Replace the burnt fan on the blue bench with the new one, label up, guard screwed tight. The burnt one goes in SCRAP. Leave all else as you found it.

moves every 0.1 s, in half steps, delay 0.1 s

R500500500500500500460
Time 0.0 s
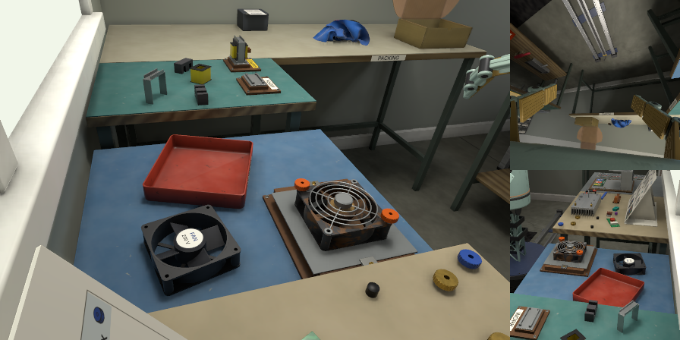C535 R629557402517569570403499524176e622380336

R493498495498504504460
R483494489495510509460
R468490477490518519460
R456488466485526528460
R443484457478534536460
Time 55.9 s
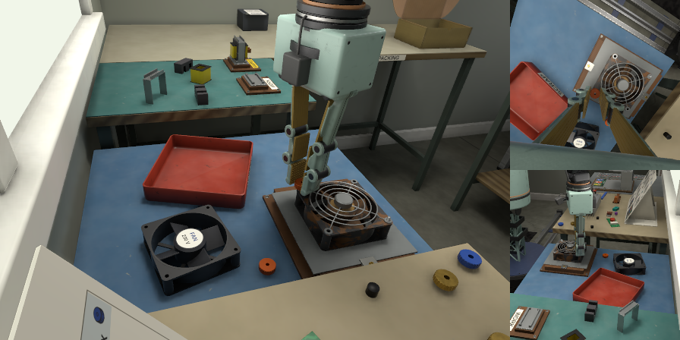C535 R524581364500600500572500430024e594409325

R500496500500418500500
R499496498502418499500
R499496498502420499500
R499496498500418500500
R500496500497418500500
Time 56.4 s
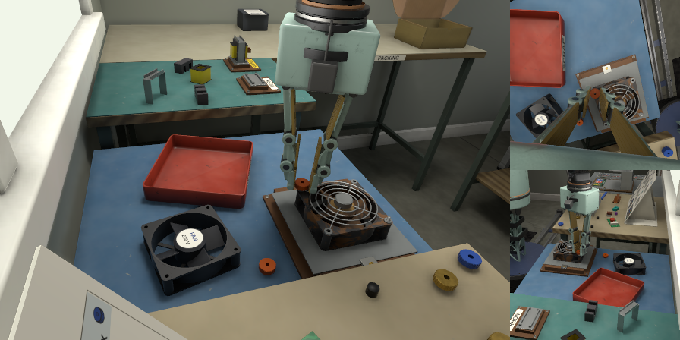C535 R524581364500600501600500492024e594409324

R500496500500420500500
R500496500503420500500
R499494498503418500500
R499494498499418498500
R499494498499418498500
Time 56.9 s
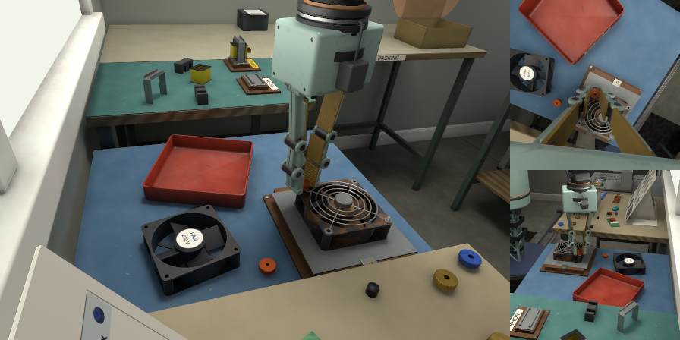C535 R524581364500600500572499569024e594409324

R500494500500418500500
R500494500501418502500
R500494500500418500500
R499494498500420500500
R499494498500420500500
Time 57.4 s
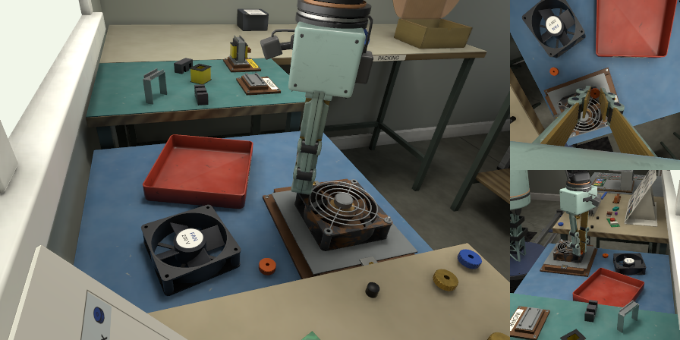C535 R524580364500600500511500599023e594409324

R499496498500418500500
R500496500500418500500
R500494500500420500500
R500494500500420500500
R499494498502418499500
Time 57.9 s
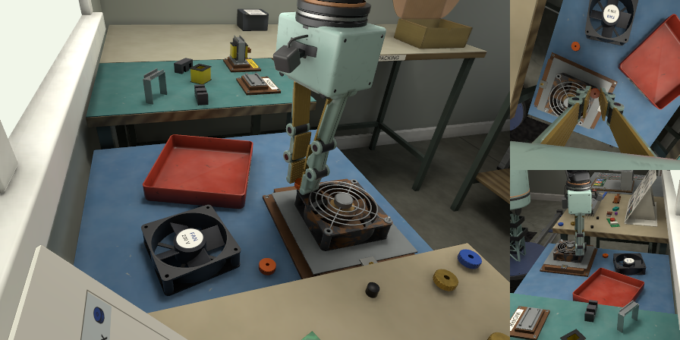C535 R524580364500600500439500579023e594409325

R499494498502418499500
R499494498500418500500
R500494500498418501500
R500494500498420501500
R500494500502420499500
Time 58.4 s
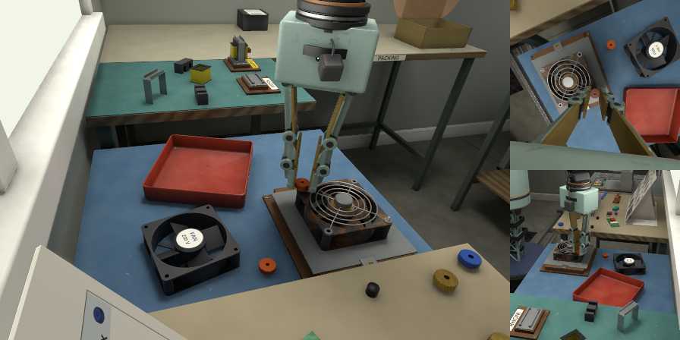C535 R524580364500600500400500507023e595409325

R500494500502418499500
R499492498500418500500
R500492500498418501500
R500492500500420500500
R500492500500436500500
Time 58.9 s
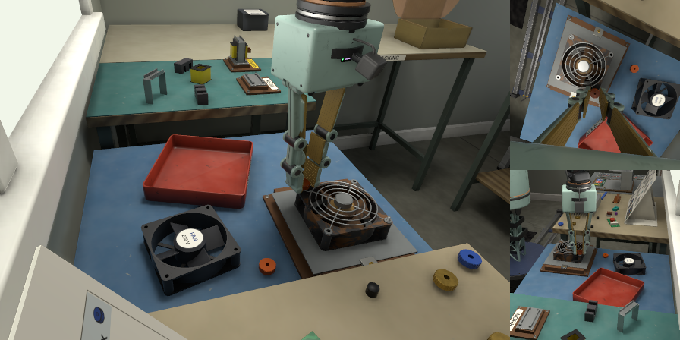C535 R524580364500600500423500436023e594409324

R499492498500466500500
hold
hold
R500498500500502500510
R500502500500510500500
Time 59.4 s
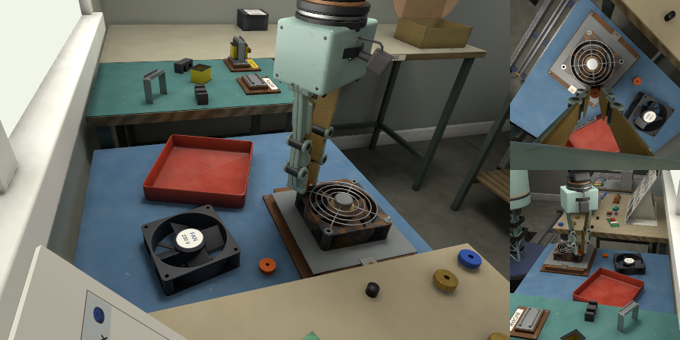C535 R524580364500600500434500425023e594409324

R499502498500538500500
R502504499500566500500
R502502499500580500500
R500502500500582500500
R500500500500582500500
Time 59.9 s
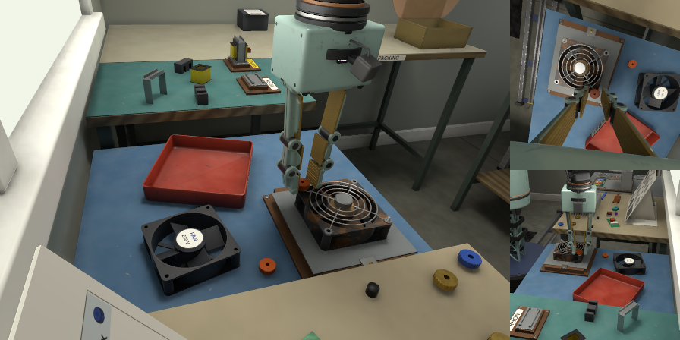C535 R524580364500600500406500466033e594409324

R500500500500582500500
R500500500500580500500
R500500500500580500500
R500500500500580500500
R500500500500580500500
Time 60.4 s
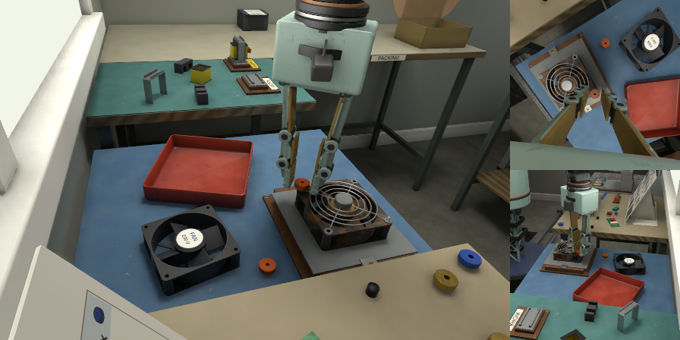C535 R524580364500600500408500540033e594409324

R500500500500582500500
R500500500500582500500
R500500500500582500500
R500500500500580500500
R500500500500580500500
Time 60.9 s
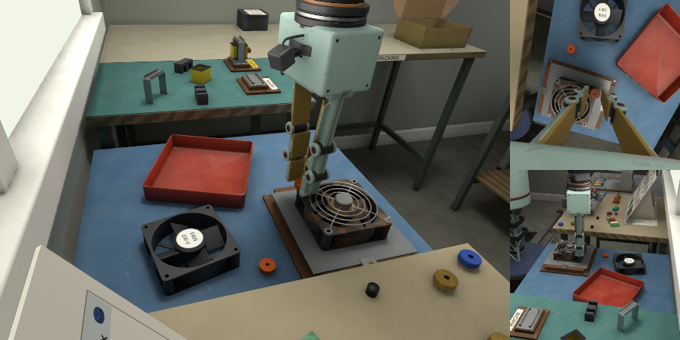C535 R524580364500600500463500593033e594409324

R500500500500580500500
R500500500500582500500
R502500499500582500500
R500500500500580500500
R500500500500582500500
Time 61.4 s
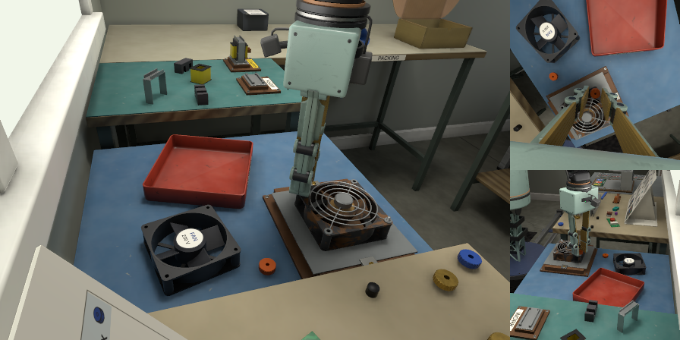C535 R524580364500600500544500590033e594409324

R500500500500582500500
R500500500500580500500
R500500500500580500500
R500500500500582500500
R500500500500582500500
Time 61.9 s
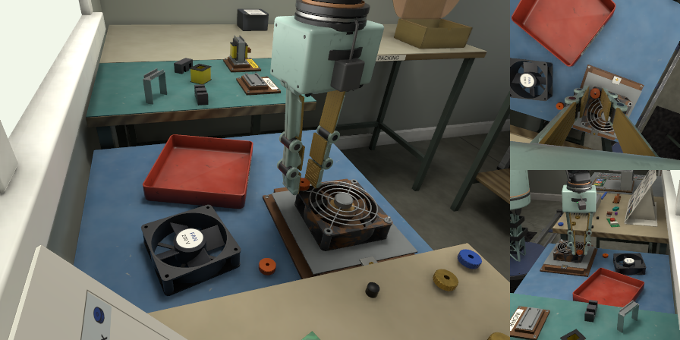C535 R524580364500600500591500541033e594409324

R500500500500580500500
R500500500500582500500
R500500500500580500500
R500500500500580500500
R500500500501580502500
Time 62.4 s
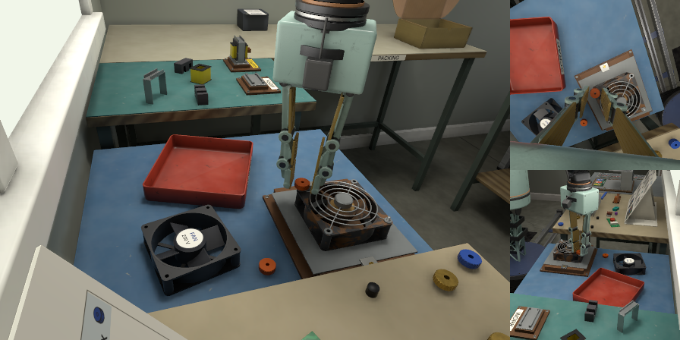C535 R524580364500600500594500466033e594409324

R500500500501582502500
R500500500500582500500
R500500500500580500500
R500500500500580500500
R500500500500582500500
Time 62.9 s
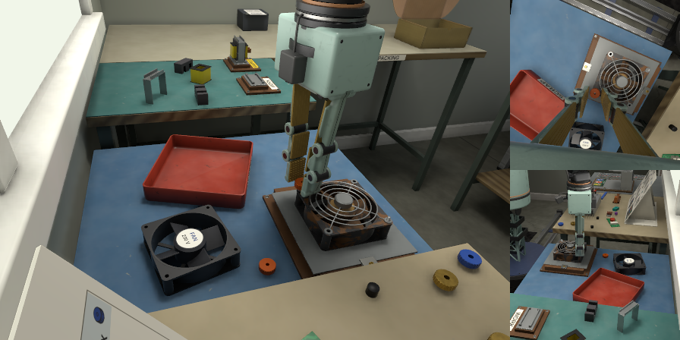C535 R524580364500600501544500410033e594409324

R500502500500582500500
R500502500500580500500
R500500500500580500486
R500500500500556500500
R500500500501520502500
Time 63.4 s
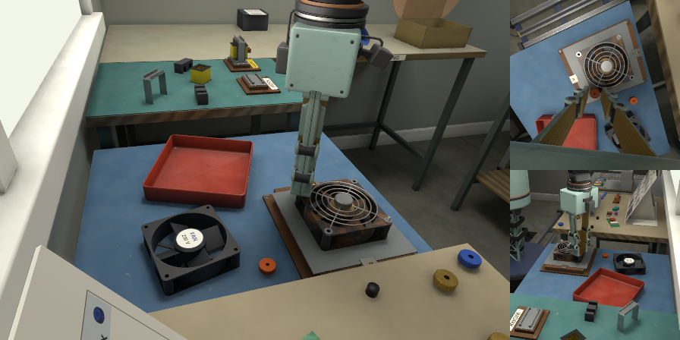C535 R524580364500600500469500405029e594410324

R500500500501476502500
R500500500500440500500
R500500500499422498500
R500500500500418500500
R499500498500418500500
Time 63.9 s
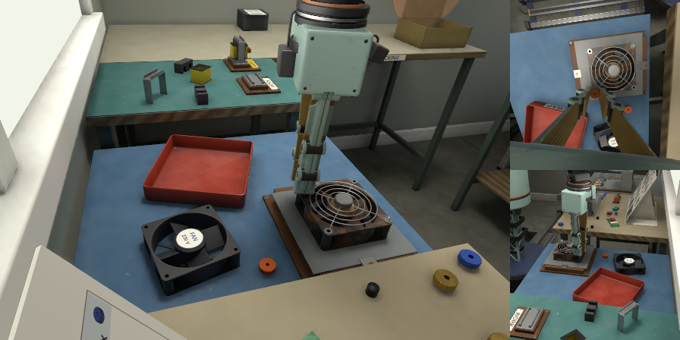C535 R524581364500600500519500402024e594409324

R499498498500420500500
R499498498502418499500
R500498500500418500500
R500498500500418500500
R500498500500420500500
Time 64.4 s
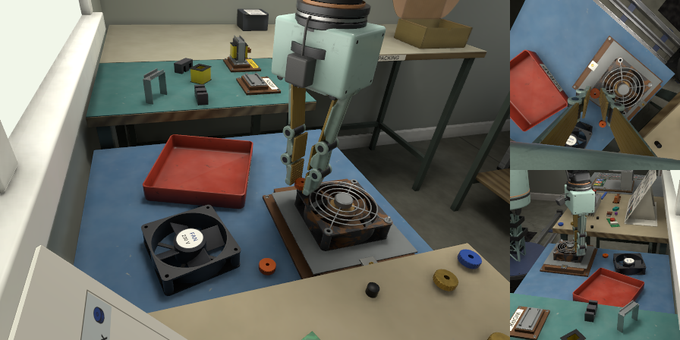C535 R524580364500600500577501436024e594409324

R499498498500420500500
R499498498500418500500
R499498498500418500500
R500496500502420499500
R500496500502420499500
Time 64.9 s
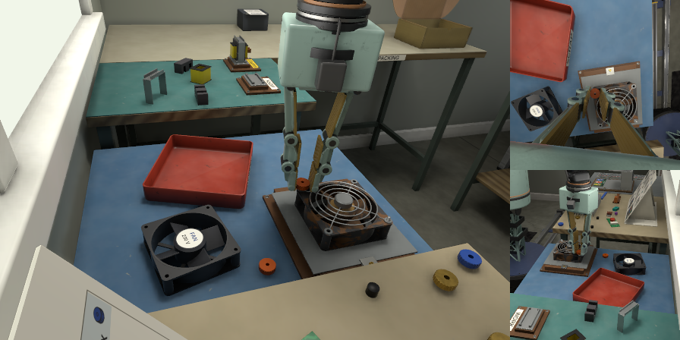C535 R524580364500600500600500508024e594409325

R499496498500420500500
R499496498499418498500
R499496498499418498500
R500496500500418500500
R500496500501420502500
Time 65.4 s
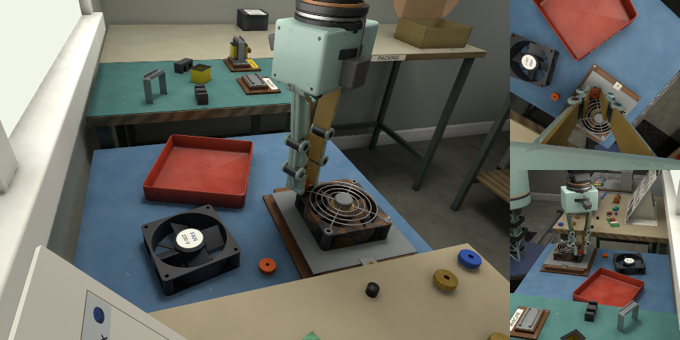C535 R524580364500600500566500575024e594409325

R499496498500420500500
R499496498500420500500
R499494498500418500500
R500494500500418500500
R499494498502420499500
